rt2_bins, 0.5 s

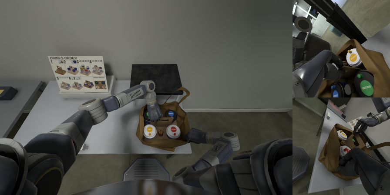R 279 -268 129, 7 15 -99, 40 90 17, 0, tips 14 40 125, 24 46 124, 6 48 126, -10 43 56, -22 42 51. L 396 -53 192, 3 -22 -98, 99 14 0, 0, tips 12 -39 124, 24 -50 125, 6 -52 125, -10 -43 56, -22 -42 51. Base. Head 0 56. Camera 104 -1 882, 56 0 -83, 0 -100 0

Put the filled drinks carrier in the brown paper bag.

0 119 130 129 128 126 114 255 128 128 128 128 128 128 128 128 128 128 128 128 128 128 128 128 128 128 128 128 128 255 128 128 128 128 128 128 128 128 128 128 128 128 128 128 128 128 128 128 128 128
